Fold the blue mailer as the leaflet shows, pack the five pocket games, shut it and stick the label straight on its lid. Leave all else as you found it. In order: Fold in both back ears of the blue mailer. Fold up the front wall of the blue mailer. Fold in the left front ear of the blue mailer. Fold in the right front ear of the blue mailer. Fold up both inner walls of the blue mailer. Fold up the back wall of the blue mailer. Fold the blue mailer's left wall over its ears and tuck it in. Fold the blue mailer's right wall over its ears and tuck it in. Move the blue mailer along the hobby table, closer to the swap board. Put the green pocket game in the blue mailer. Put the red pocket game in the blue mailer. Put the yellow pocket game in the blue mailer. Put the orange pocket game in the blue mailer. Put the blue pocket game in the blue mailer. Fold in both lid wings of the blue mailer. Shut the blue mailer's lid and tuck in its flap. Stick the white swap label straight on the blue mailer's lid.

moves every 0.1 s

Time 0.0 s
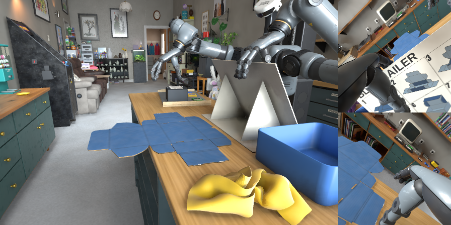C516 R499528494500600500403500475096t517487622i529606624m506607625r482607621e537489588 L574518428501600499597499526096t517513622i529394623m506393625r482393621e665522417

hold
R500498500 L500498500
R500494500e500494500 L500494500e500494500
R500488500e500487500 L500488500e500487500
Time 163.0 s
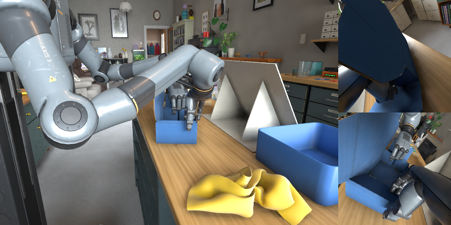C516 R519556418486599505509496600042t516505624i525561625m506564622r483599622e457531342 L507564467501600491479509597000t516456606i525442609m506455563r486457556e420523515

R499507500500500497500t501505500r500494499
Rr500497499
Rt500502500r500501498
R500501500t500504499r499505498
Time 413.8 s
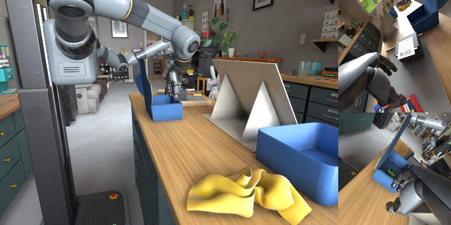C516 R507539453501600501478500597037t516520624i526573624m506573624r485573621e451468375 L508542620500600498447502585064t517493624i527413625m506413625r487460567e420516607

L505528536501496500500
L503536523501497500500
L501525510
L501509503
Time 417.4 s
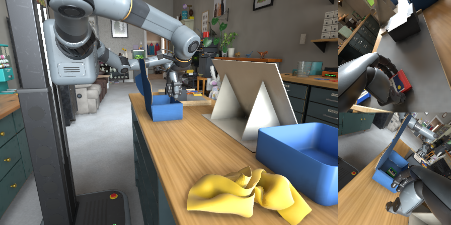C516 R507539453501600501478500597037t516520624i526573624m506573624r485573621e451468375 L509567629500600499443501582051t517488624i527420625m506421625r487459558e425519604

L500490500r500499499
L499485500
L500478499
L499467493
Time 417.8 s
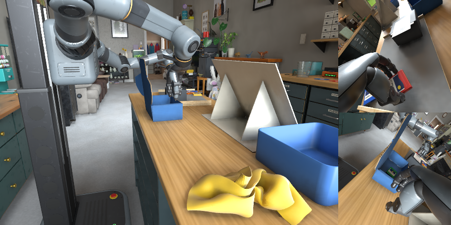C516 R507539453501600501478500597037t516520624i526573624m506573624r485573621e451468375 L509559628500600499443501582051t517488624i527420625m506421625r487458557e424518605

L498458485500502500500
L496462472500504500500
L495470460499505500500
L494479453499505501500e488508501
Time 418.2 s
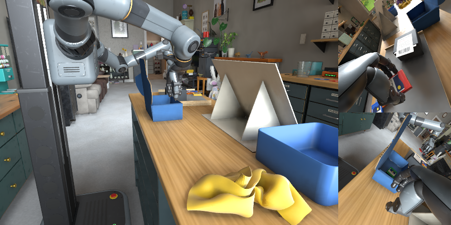C516 R507539453501600501478500597037t516520624i526573624m506573624r485573621e451468375 L507543614500600499447501585051t517488624i527420625m506421625r487458557e420518606

L494485450500506501500
L494490449500507500500
L494493447499506500500
L494495447499506501500
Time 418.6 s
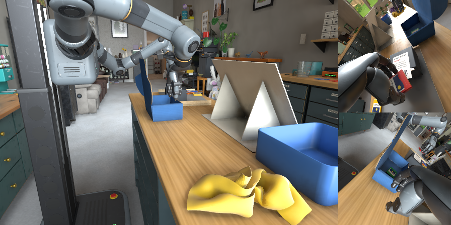C516 R507539453501600501478500597037t516520624i526573624m506573624r485573621e451468375 L504539592500600500455500589051t517488624i527420625m506421625r487458557e416523606

L494496447499507501500
L494496447499507500500
L494497448500506500500
L494499448500506500500
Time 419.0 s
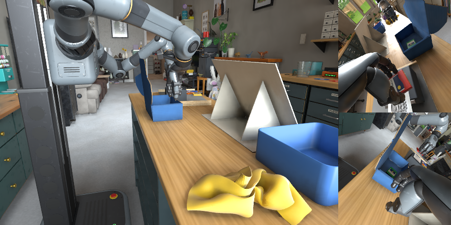C516 R507539453501600501478500597037t516520624i526573624m506573624r485573621e451468375 L502537569500600500464500593051t517488624i527420625m506421625r487458557e417526603

L494501447499506500500
L494503447499506500500
L494505448500506500500
L494507448500506500500
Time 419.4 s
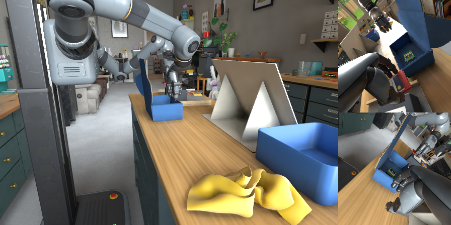C516 R507539453501600501478500597037t516520624i526573624m506573624r485573621e451468375 L499539545500600500473500596051t517488624i527420625m506421625r487458557e422530598

L494507448500506500500
L494508448499506500500
L493509449499506500500
L493513450500506500500
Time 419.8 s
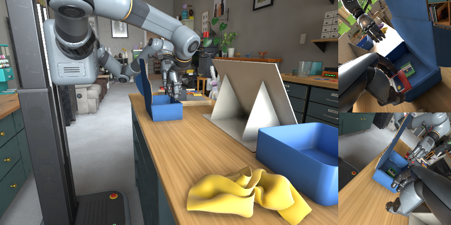C516 R507539453501600501478500597037t516520624i526573624m506573624r485573621e451468375 L497543523499600500482500598051t517488624i527420625m506421625r487458557e428533591

L494518451500506500500
L495525455500506500500
L495532461499505500500
L497540473499503499500
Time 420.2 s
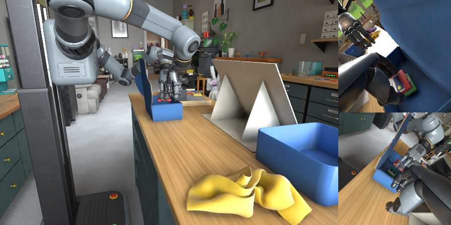C516 R507539452501600501478500597037t516520624i526573624m506573624r485573621e451468375 L494555504499600500490500600051t517488624i527421625m506421625r487458557e433537583

L498544485
L499533495
L499518499500500500500
L500508501
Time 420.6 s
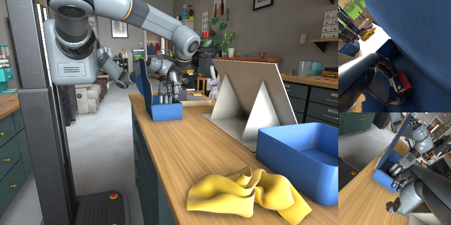C516 R507539453501600501478500597037t516520624i526573624m506573624r485573621e451468375 L494567501499600500491500600051t517488624i527421625m506421624r487458557e430541581

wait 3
Lt501487499i500506500m500506499r500499499
Lt500496500i500502500m500502500r500499500
Lt500501500i500499500m500499500r500501500
Lt500501500i500499500m500499500r500501501
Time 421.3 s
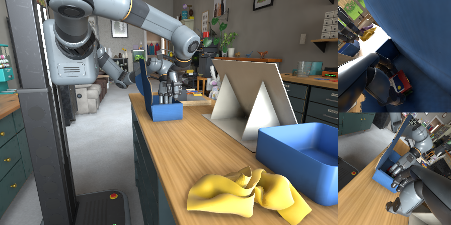C516 R507539453501600501478500597037t516520624i526573624m506573624r485573621e451468375 L494567501500600500491500600054t517489624i527419625m506420625r487458557e430541581

Lt500502500i500498500m500498500
Lt500502500i500498500m500498500
Lt500505500i501494500m500494500r500500501
Lt500506500i501493500m500493500r500501505
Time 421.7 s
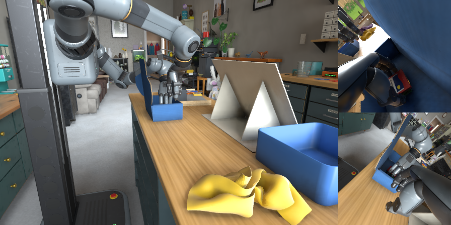C516 R507539453501600501478500597037t516520624i526573624m506573624r485573621e451468375 L494567501499600500491500600062t517493624i527415625m506415625r487458558e429541581

Lt500504500m500494500r500502506
Lr500501506
Lr500500504
Lr500500503
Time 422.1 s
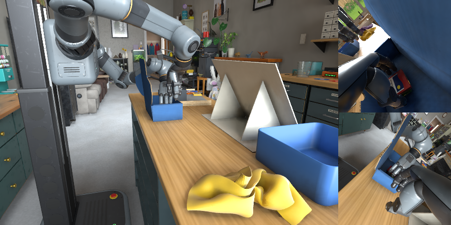C516 R507539453501600501478500597037t516520624i526573624m506573624r485573621e451468375 L494567501499600500491500600068t517496624i527411625m506411625r487460565e429541581

hold
hold
L500483500t500498500m500501500e504498498
L500465500t501488500i500505500m500506499r500500499
L502455504500498500500t500497500i500501500m500502500r500500501
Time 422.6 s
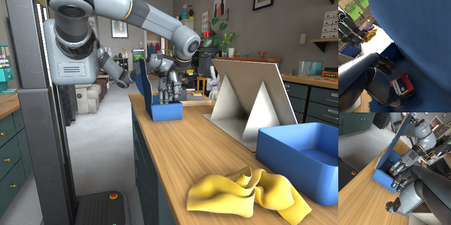C516 R507539453501600501478500597037t516520624i526573624m506573624r485573621e451467375 L494560501499600500491500600064t517493624i527412625m506413624r487460566e431539580

L505454511500496500500t501488500i499507500m500507500r500500499
L511460523500491500500t500505500i500499500m500498501r500500501
L517470534500485500500m500498500
L520480541500482500500
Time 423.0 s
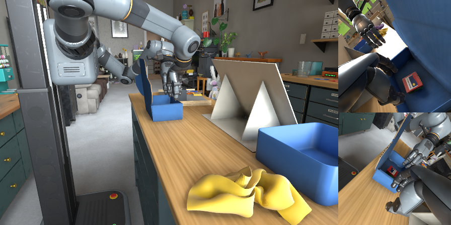C516 R507539453501600501478499597037t516520624i526573624m506573624r485573621e451468375 L499543511500600500477500597060t517491624i527414625m506414625r487460567e434534585

L521486543500482500500
L521491543500482500500
L521493543500482500500
L521494543500482500500
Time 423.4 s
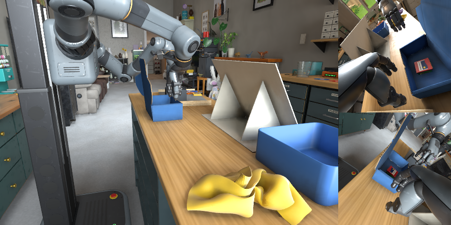C516 R507539453501600501478499597037t516520624i526573624m506573624r485573621e451468375 L508538530500600499451500587064t517494624i527413625m506413624r487460567e431531591

L521495543500482500500e494498507
L521497543500482500500
L520498543500482500500
L521498543501482499500
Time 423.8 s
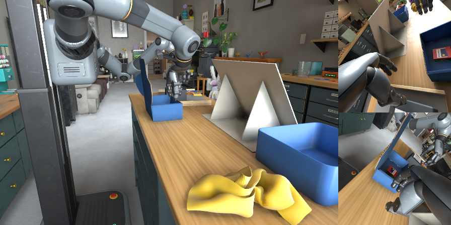C516 R507539453501600501478500597037t516520624i526573624m506573624r485573621e451468375 L517537549499600499429500570064t517494624i527413625m506413624r487460567e428530594

L521499542501481499500
L521500542500481500500
L520501543500482500500
L521501543501482499500
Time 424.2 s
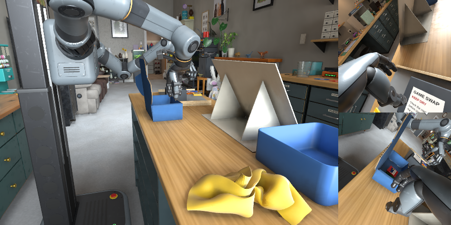C516 R507539453501600501478500597037t516520624i526573624m506573624r485573621e451468375 L526537568499600499412500548064t517494624i527413625m506413624r487460567e428527596

L521502543501482499500
L521503543500482499500
L520504543500482499500
L521504542501482499500
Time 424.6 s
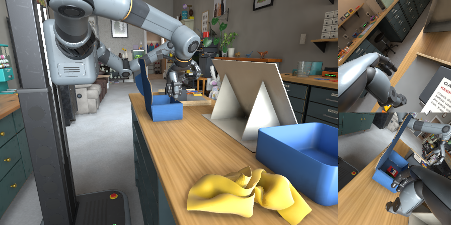C516 R507539453501600501478500597037t516520624i526573624m506573624r485573621e451468375 L536538587500600499402501522064t517494624i527413625m506413624r487460567e430524597

L521506542501481500500
L521510542501481500500
L520516541501482499500
L516529532501486499500
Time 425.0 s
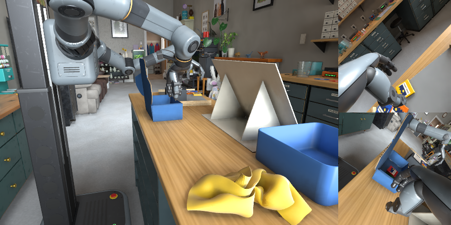C516 R507539453501600501478500597037t516520624i526573624m506573624r485573621e451468375 L544543606500600499400500494064t517494624i527413625m506413624r487460567e436521595

L511537521501491499500
L505526510
hold
L500501498500500500500
